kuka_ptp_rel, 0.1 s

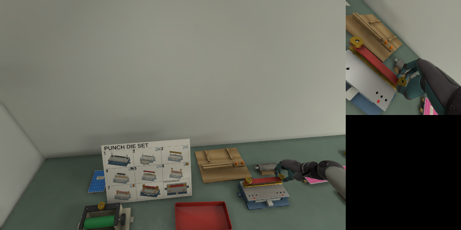R joints 94 74 60 78 -33 38 -56, 433 -442 104, 0 0 -100, 99 17 0, 16, tips 16 29 124, 30 57 123, 4 62 124, -10 43 56, -22 42 51. Torso joints 766. Base. Camera 27 140 846, 79 -8 -61, -10 -100 0

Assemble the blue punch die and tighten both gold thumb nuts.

PTP_REL {A1 -0.03, A2 -0.28, A3 -0.36, A4 0.33, A5 0.14, A6 -0.70, A7 0.95}
GRIP(0.7)
